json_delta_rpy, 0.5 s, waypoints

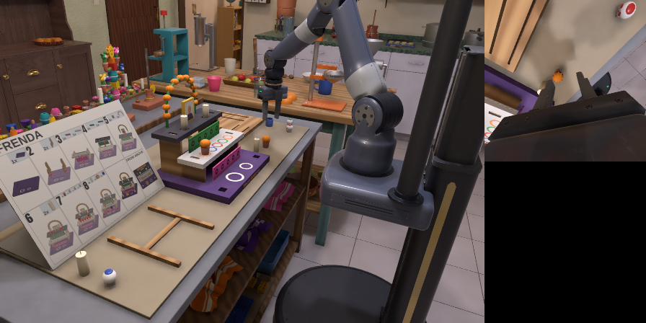R 462 -222 130, 0 1 -100, -59 -80 -1, 46. Base. Camera 14 1088 595, 36 -83 -44, -91 -41 4

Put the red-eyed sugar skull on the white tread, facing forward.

{"arm": {"position": {"x": -31.6, "y": -176.8, "z": -58.9}, "rotation": {"roll": -0.7, "pitch": 0.2, "yaw": -18.6}}}
